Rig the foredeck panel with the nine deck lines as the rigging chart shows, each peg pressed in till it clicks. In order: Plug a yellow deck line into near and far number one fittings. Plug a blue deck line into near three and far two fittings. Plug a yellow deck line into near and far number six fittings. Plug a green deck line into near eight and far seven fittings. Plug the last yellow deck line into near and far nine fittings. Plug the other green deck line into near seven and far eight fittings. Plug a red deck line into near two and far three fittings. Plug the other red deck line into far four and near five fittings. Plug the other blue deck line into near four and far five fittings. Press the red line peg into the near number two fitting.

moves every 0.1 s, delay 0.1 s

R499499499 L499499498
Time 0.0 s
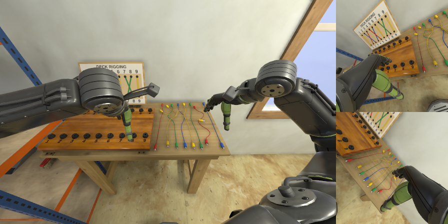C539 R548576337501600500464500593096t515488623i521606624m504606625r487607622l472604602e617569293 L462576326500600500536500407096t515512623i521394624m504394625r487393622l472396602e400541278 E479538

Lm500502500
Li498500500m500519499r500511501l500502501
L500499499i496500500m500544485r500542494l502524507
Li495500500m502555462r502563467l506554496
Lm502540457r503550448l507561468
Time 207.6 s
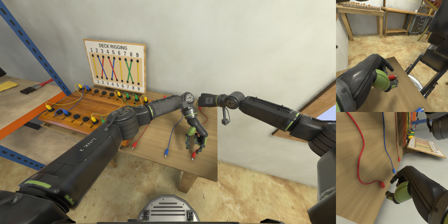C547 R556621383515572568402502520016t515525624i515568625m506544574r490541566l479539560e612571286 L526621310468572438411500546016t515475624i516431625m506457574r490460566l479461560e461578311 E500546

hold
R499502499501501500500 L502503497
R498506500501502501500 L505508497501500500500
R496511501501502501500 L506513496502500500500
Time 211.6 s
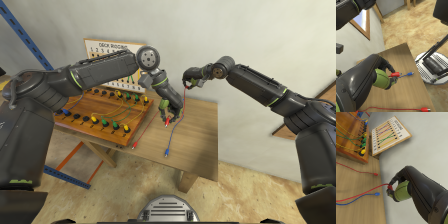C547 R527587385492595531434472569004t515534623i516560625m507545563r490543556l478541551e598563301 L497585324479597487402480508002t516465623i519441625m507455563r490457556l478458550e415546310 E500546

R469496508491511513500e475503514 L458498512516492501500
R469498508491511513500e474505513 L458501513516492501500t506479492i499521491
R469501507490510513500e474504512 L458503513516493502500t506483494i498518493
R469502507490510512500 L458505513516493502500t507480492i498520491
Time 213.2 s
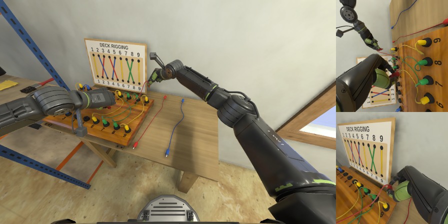C547 R474591400433574505505497600004t515534623i516560625m507545563r490543556l478541551e554568314 L427592351463571559414497449003t519466624i516441625m507455563r490457556l478458550e369556261 E500546

R497502500 L495501502
Lt498491497
hold
hold
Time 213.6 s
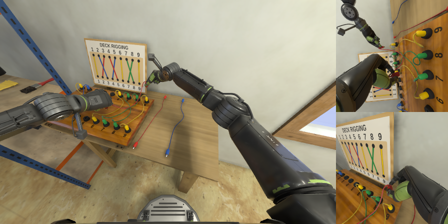C547 R471592401430571506509501600004t515534623i516560625m507545563r490543556l478541551e551569314 L423594352461568562415500447003t518466624i516440625m507455563r490457556l478458550e368557258 E500546

hold
hold
R502498498 L502499498
R503498498 L503499498
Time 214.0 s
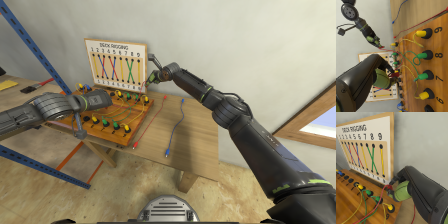C547 R471592401430571506508500600004t515534623i516560625m507545563r490543556l478541551e551569314 L423594352461568562415500447003t517466624i516440625m507455563r490457556l478458550e368557258 E500546

hold
hold
hold
hold
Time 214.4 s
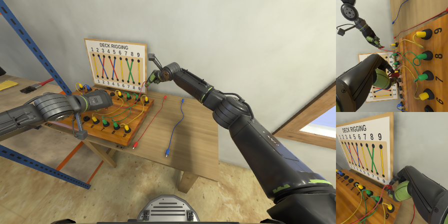C547 R471592401430571506508500600004t515534623i516560625m507545563r490543556l478541551e551569314 L424594352461568562415500447003t517466624i516440625m507455563r490457556l478458550e368557259 E500546

B502505501
L502498499 B505514502
B509524503
L496501501500500499500 B512533504
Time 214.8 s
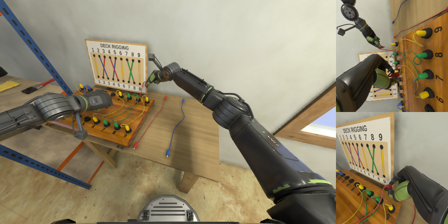C546 R471592401429571506508500600004t515534623i516560625m507545563r490543556l478541551e549569315 L423593352460568562415499447003t517466624i516440625m507455563r490457556l478458550e366557259 E500546

B515541506
R498499499 B517547507
B518551508
L501498498 B519554508
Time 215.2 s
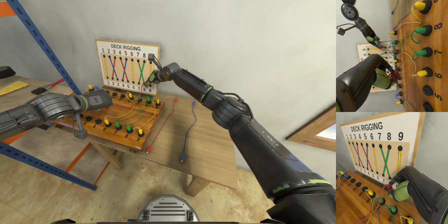C547 R471592401430571506508500600004t515534623i516560625m507545563r490543556l478541551e551569314 L424594352461568562415500447003t517466624i516440625m507455563r490457556l478458550e368557259 E500546

B520556508
B520556508
B519555508
B518551507
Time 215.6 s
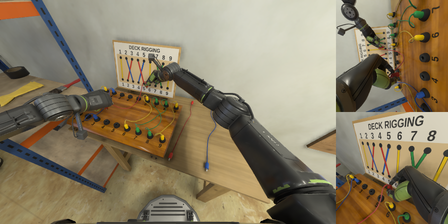C547 R471592401430571506508500600004t515534623i516560625m507545563r490543556l478541551e551569314 L424594352461568562415500447003t517466624i516440625m507455563r490457556l478458550e368557258 E500546

B517546506
B515539506
B512532505
B508524503
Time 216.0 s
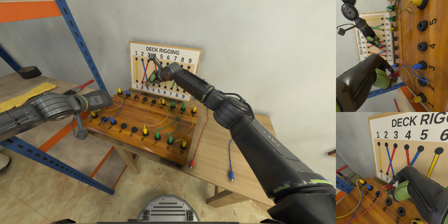C547 R472592401430571506508500600004t515534623i516560625m507545563r490543556l478541551e553569314 L425594352461568562415500447003t517466624i516440625m507455563r490457556l478458550e369557258 E500546

B505515502
hold
hold
hold
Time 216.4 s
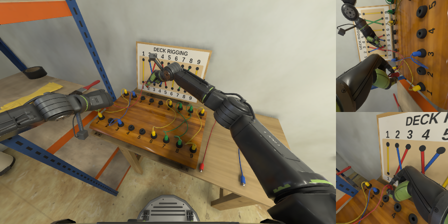C547 R473592400430571506508500600004t515534623i516560625m507545563r490543556l478541551e554569314 L425594352461568562415500447003t517466624i516440625m507455563r490457556l478458550e370557258 E500546

hold
hold
hold
hold
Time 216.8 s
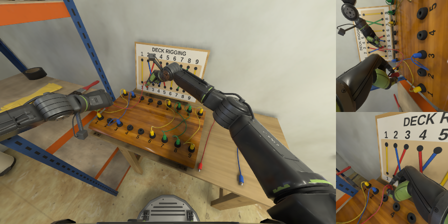C547 R471592401430571506508500600004t515534623i516560625m507545563r490543556l478541551e551569314 L424594352461568562415500447003t517466624i516440625m507455563r490457556l478458550e368557259 E500546

hold
hold
hold
hold
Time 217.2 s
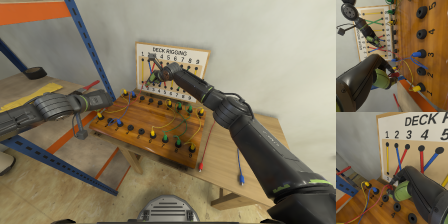C547 R472592401430571506508500600004t515534623i516560625m507545563r490543556l478541551e552569314 L424594352461568562415500447003t517466624i516440625m507455563r490457556l478458550e368557259 E500546

hold
hold
hold
hold
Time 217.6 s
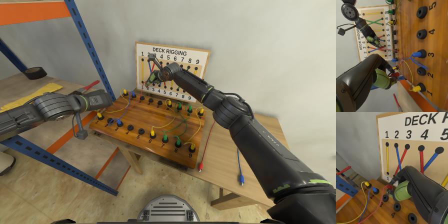C547 R472592401430571506508500600004t515534623i516560625m507545563r490543556l478541551e552569314 L424594352461568562415500447003t517466624i516440625m507455563r490457556l478458550e368557258 E500546

hold
L501499499
hold
hold
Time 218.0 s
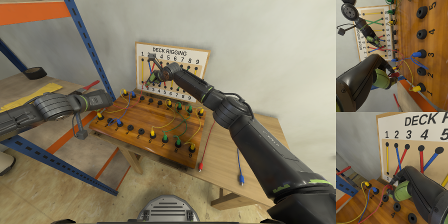C547 R472592401430571506508500600004t515534623i516560625m507545563r490543556l478541551e551569314 L424594352461568562415500447003t517466624i516440625m507455563r490457556l478458550e368557258 E500546

hold
hold
hold
hold
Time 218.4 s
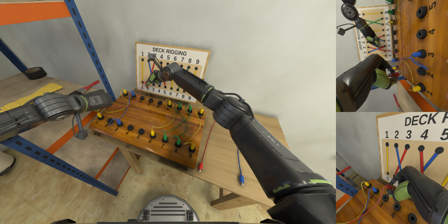C547 R472592401430571506508500600004t515534623i516560625m507545563r490543556l478541551e552569314 L424594352461568562415500447003t517466624i516440625m507455563r490457556l478458550e368557258 E500546

hold
hold
hold
hold
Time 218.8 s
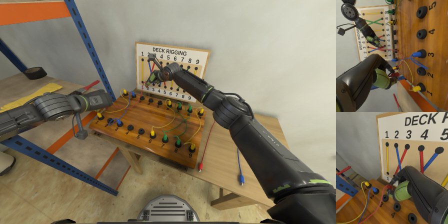C547 R472592401430571506508500600004t515534623i516560625m507545563r490543556l478541551e552569314 L424594352461568562415500447003t517466624i516440625m507455563r490457556l478458550e368557258 E500546

hold
hold
hold
hold
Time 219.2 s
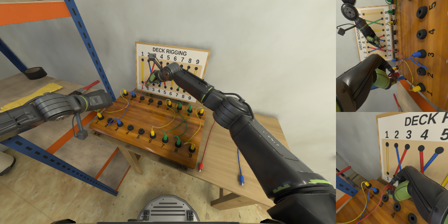C547 R472592401430571506508500600004t515534623i516560625m507545563r490543556l478541551e552569314 L424594352461568562415500447003t517466624i516440625m507455563r490457556l478458550e368557258 E500546

hold
hold
hold
hold
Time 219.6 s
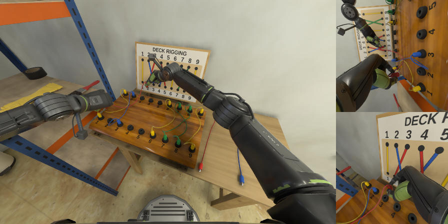C547 R472592401430571506508500600004t515534623i516560625m507545563r490543556l478541551e552569314 L424594352461568562415500447003t517466624i516440625m507455563r490457556l478458550e368557259 E500546

R500502498 L501503498
R499507497 L500508496
R498513496 L499514495
R498516495 L498518494499500501500
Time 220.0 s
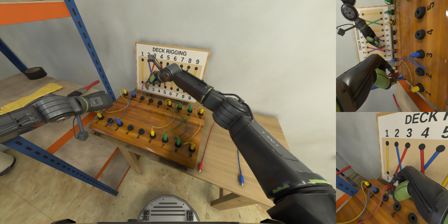C547 R471594401430571506508500600004t515534623i516560625m507545563r490543556l478541551e551570314 L424596352461568562415500447003t517466624i516440625m507455563r490457556l478458550e368558258 E500546

R498518495 L499520494
R498517495 L499520494
R498514495 L499516495
R499510496 L500510496
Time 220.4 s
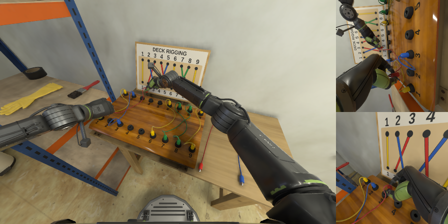C547 R470602399430571506508500600004t515534623i516560625m507545563r490543556l478541551e551575313 L423605350460568561415499447003t517466624i516440625m507455563r490457556l478458550e368560256 E500546

L501505497
R501500498 L501501498500500501500
hold
R501499499
